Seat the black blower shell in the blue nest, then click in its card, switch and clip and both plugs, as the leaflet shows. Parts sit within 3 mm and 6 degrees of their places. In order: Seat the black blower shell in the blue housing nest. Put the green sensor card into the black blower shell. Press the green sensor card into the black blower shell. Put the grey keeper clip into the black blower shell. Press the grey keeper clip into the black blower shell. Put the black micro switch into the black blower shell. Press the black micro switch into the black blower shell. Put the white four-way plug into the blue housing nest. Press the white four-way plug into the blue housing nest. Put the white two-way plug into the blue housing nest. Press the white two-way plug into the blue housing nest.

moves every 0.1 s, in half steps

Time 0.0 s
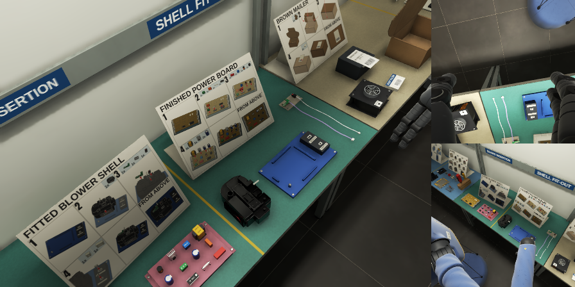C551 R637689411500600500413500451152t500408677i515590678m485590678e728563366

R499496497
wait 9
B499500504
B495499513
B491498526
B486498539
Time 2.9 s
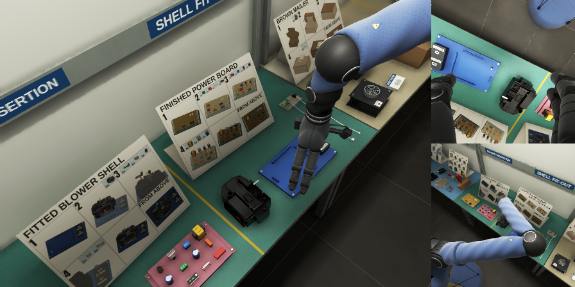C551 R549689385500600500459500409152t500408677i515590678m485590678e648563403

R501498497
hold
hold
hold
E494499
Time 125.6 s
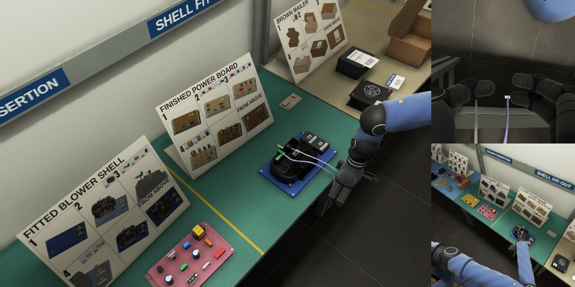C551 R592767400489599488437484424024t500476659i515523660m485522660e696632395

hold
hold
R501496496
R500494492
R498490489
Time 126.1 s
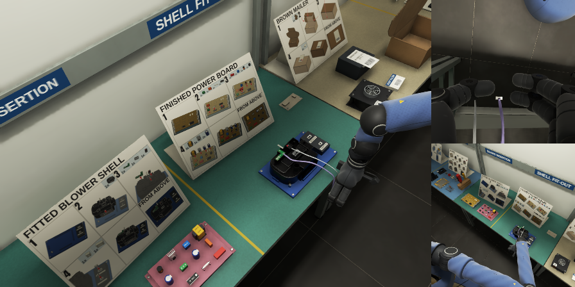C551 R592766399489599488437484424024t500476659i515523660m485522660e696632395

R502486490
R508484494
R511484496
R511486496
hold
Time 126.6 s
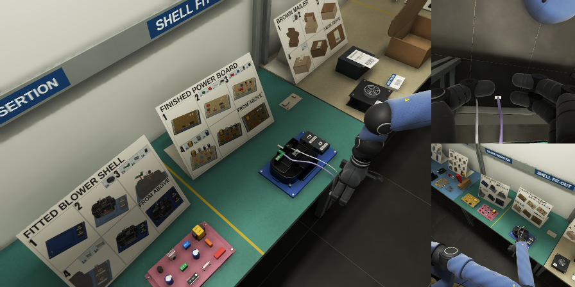C551 R594763398489599488437484424024t500476659i515523660m485522660e699629394

hold
R500496498
hold
hold
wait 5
R500504498510504510500t500502500i500499500m500499500e524488483
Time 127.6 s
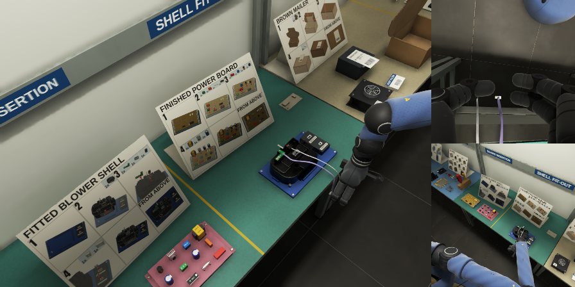C551 R594763398488599489437484424024t500476659i515523660m485522660e699629393

R500510498517510522500t500504499i500498499m500497499
R500512498522512530500t500503500i500497500m500497500
R498512498521512532500t500503499i500498499m500498499
R496514499523512532500t500505497i500496498m500496498
R496514499523512532500t500500499i500499500m500499500
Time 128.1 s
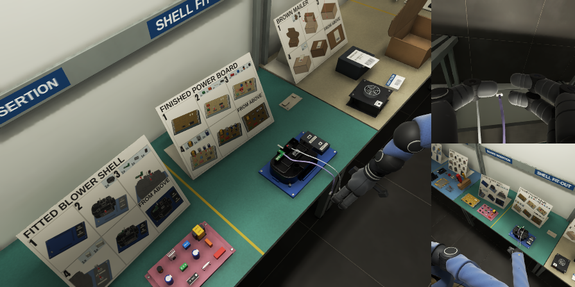C551 R593767399467594507434482427016t500481657i515520659m485519659e709621385

R496512499523512532500t500501499i500497499m500497499
R496512499523514532500t500497502i500501501m500502501e528504478
R496512499523514534500
R493512503523512534500m500502501
R487506513523512532500
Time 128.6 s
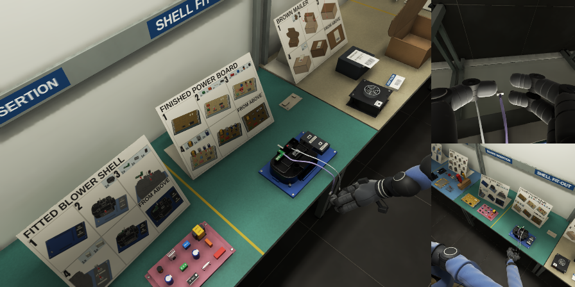C551 R591771400445578529431478431017t500479658i515519659m485519660e714623381

R478500524524512530500
R480494524518510521500
R485490519510504510500
R489488514505502505500
R492490508
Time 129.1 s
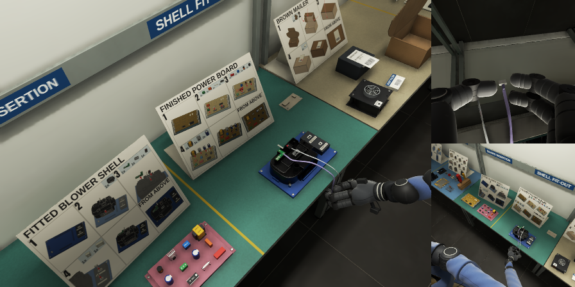C551 R586769406437565541431475432018t500479658i515519660m485519660e712629384

R495494503
hold
R500498500500500500500
hold
hold
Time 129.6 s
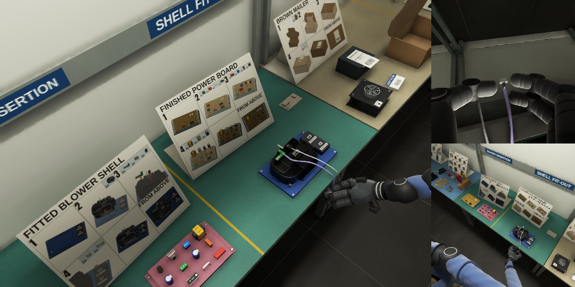C551 R586769407437565541431475432018t500479658i515519660m485519660e712629384

hold
hold
hold
R498496498t500504500i500497500m500497500
R498494500t500505500i500496500m500495500
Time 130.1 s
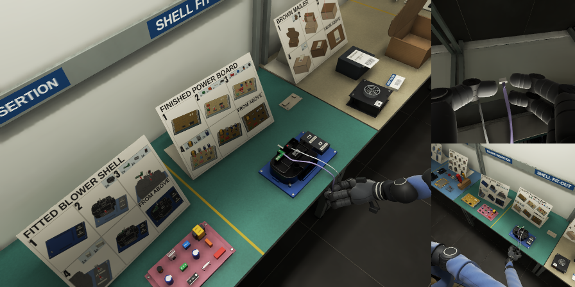C551 R586769407437565541431475432015t500481658i515518660m485518660e712629384

Rt500505500i500496500
Rt500504500i500496500m500495500
Ri500496500m500495500
Rt500503500i500496500m500495500
Rt500503500i500496500m500495500
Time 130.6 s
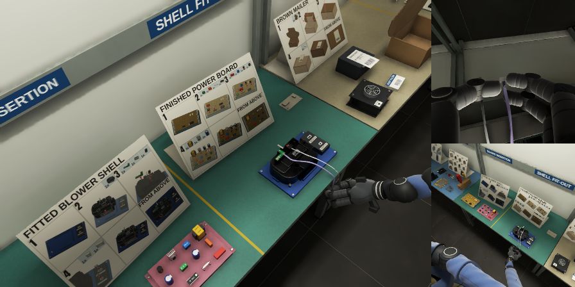C551 R586769407437565541431475432004t500486659i515514660m485511660e712629384

Rt500499500i500501500m500495500
Rm500495500
Rm500495500
Rt500501500i500499500m500500499
Rt500503499i500497499m500500499
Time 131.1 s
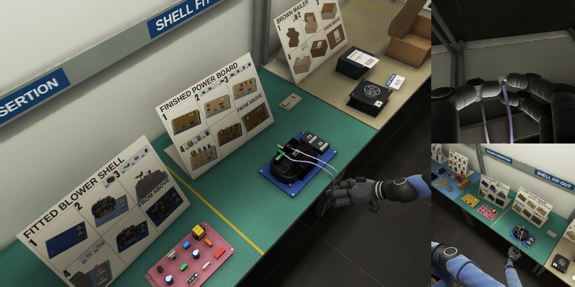C551 R586769407437565541431475432002t500485659i515514660m485505660e712629384

Rt500505498i500496499m500499499
hold
hold
hold
hold
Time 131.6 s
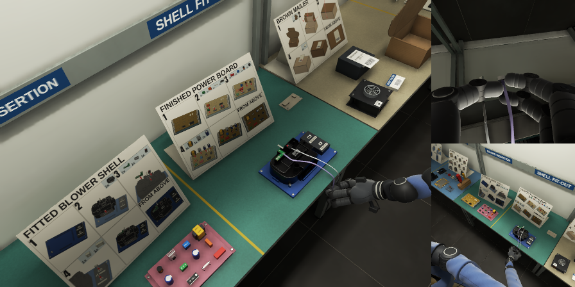C551 R586769407437565541431475432000t500489657i515511660m485504659e712629384

Rt500500501
hold
Ri500499500m500501500
Rt500497500i500502500m500504501
Rt500493501i500506501m500511501
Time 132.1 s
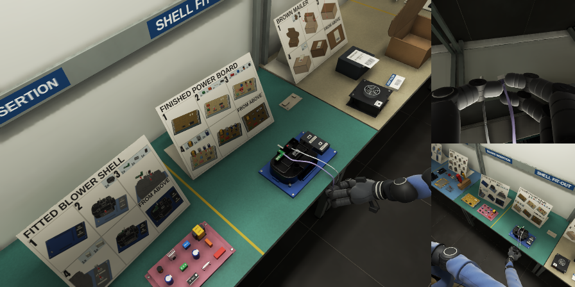C551 R586769407437565541431475432000t500487658i515512660m485507660e712629384

Rt500491501i500508501m500514501
Rt500493500
Ri500504500
hold
hold
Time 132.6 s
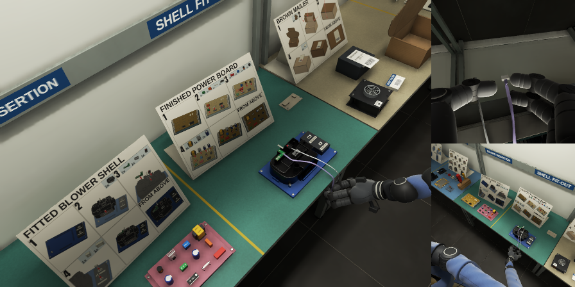C551 R586769407437565541431475432018t500479658i515519660m485519660e712629384

hold
R500498498
R500500498
hold
hold
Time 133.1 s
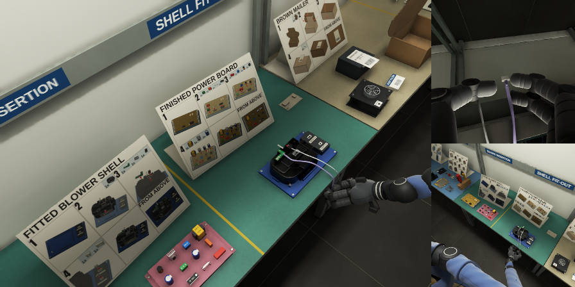C551 R586769407437565541431475432018t500479658i515520660m485519660e712629384

hold
hold
hold
R495500495501504506500
R491502494502510511500
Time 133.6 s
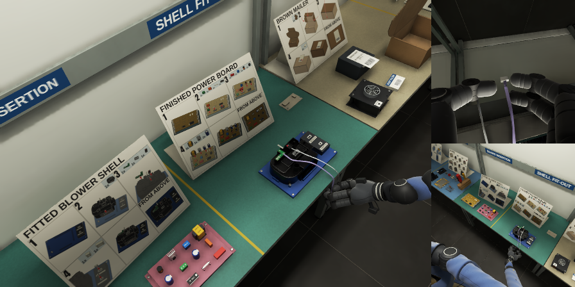C551 R585770406436564543430473434018t500479658i515520660m485519660e711629385

hold
hold
hold
hold
hold
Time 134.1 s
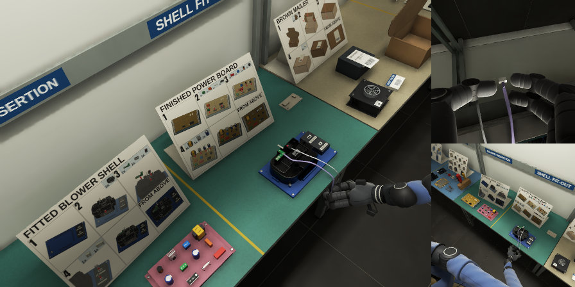C551 R585770406435562545429472435018t500479658i515520660m485519660e710632386

hold
hold
hold
R501498496t500506501i500495500m500495500
R503498497
